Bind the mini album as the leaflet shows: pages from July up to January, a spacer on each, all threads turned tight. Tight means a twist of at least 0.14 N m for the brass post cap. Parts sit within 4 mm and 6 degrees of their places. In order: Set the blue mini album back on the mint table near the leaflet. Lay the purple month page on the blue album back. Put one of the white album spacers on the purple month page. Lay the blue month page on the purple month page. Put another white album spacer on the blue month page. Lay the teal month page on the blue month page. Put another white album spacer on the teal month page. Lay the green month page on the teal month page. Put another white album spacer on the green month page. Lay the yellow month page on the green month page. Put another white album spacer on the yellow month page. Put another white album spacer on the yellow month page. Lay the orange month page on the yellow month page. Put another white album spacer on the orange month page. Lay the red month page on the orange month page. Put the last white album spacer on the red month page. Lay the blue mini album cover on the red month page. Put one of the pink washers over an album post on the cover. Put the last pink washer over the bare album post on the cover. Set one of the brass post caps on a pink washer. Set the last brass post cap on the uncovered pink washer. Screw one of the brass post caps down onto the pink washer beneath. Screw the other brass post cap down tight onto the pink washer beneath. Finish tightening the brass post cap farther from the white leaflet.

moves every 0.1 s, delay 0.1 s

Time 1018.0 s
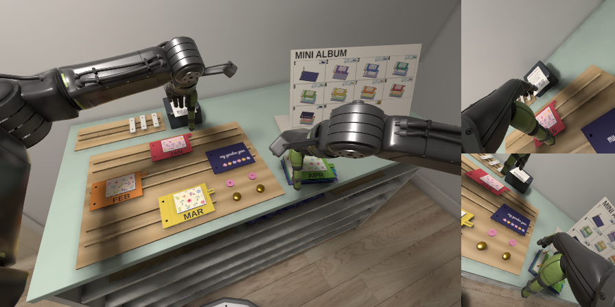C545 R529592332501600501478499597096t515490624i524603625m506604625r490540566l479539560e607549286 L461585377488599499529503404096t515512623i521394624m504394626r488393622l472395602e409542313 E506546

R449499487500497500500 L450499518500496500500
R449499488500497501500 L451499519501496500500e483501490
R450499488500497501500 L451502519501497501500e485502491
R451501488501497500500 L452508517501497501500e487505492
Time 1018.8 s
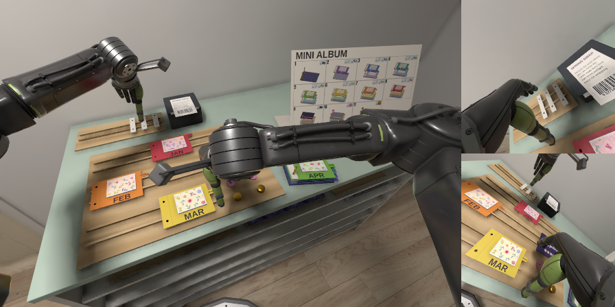C545 R484595322501600501467499595096t515490624i524603625m506604625r490540566l479539560e569549308 L419591393488599497538502408096t515512623i521394624m504394626r488393622l472395602e396547305 E506546

R472516493e471507503 L475521509
R481513494501499501500e480506501 L482515507501499500500
R488509496501499501500e488504501 L488510504501499500500
R494505497e493503500 L494504502e501501502
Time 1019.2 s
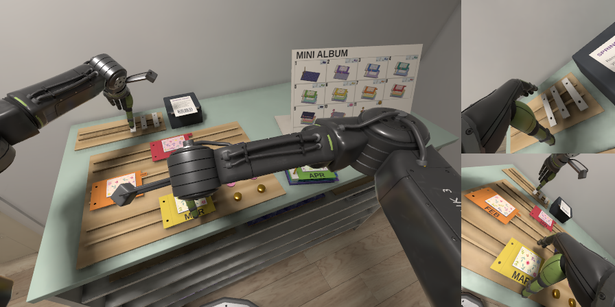C546 R471601319501600501465499594096t515490624i524603625m506604625r490540566l479539560e555552309 L407601398487599497541502409096t515512623i521394624m504394626r488393622l472395602e395552304 E506546

hold
hold
hold
hold
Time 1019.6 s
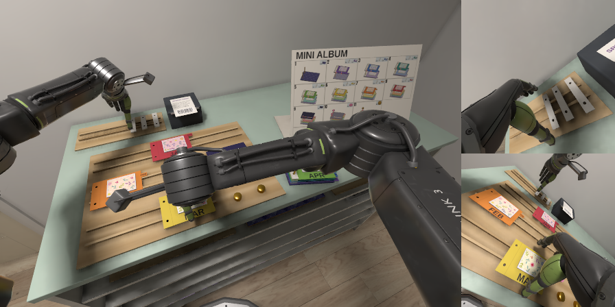C545 R469603319500600501464499593096t515490624i524603625m506604625r490540566l479539560e554553310 L405603399487599497541503409096t515512623i521394624m504394626r488393622l472395602e395552305 E506546

hold
R502499499 L502498498
hold
R502499499
L501498499
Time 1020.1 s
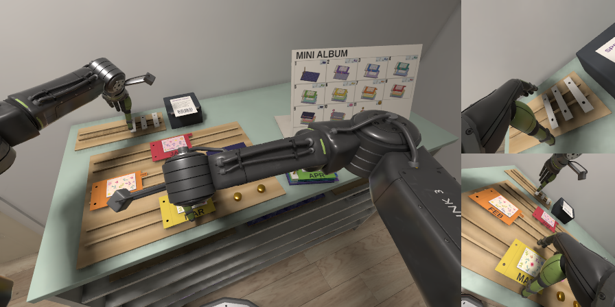C545 R470603319500600501464499593096t515490624i524603625m506604625r490540566l479539560e554553309 L405603399487599497541503409096t515512623i521394624m504394626r488393622l472395602e395552305 E506546

hold
hold
R501504500500499500500
R501510500
R501514500500499500500
